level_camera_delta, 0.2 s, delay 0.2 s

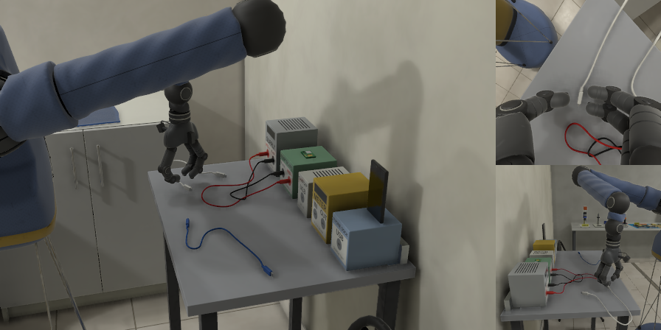R -190 743 1567, 0 100 0, 63 0 77, 26, tips 0 -25 158, 15 24 160, -15 24 160. Camera 778, 0 41 91, 100 0 0

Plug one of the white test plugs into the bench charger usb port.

R506509510480502516489t500506500i500495500m500495500
